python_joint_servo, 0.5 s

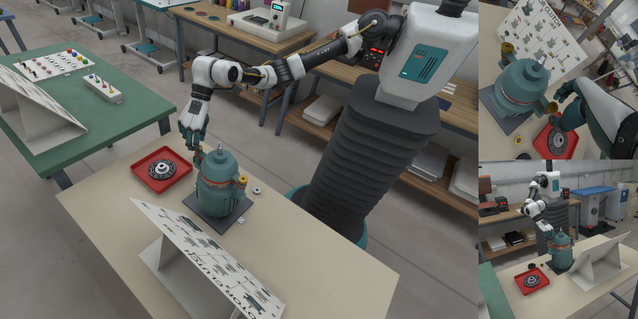R joints 35 46 75 53 -78 -21, 541 -529 239, 0 -1 -100, 98 18 0, 34, tips 15 22 124, 23 71 126, 6 72 125, -10 40 67, -21 39 60. Torso joints 374. Base. Camera 1012 -171 770, -64 -28 -71, -48 87 8
arm.servo_j([0.609, 0.806, 1.316, 0.932, -1.362, -0.365])
arm.gripper.move(0.034)
arm.move_thumb(0.015, 0.022, 0.124)
arm.move_index(0.023, 0.071, 0.126)
arm.move_middle(0.006, 0.072, 0.125)
arm.move_ring(-0.010, 0.040, 0.067)
arm.move_little(-0.021, 0.039, 0.060)
torso.move(0.374)
base.move(0.000, 0.000, 0.000)

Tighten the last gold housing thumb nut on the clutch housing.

arm.servo_j([0.624, 0.781, 1.268, 0.917, -1.348, -0.393])
arm.move_thumb(0.015, 0.022, 0.125)
arm.move_middle(0.006, 0.072, 0.126)
arm.move_little(-0.021, 0.040, 0.059)
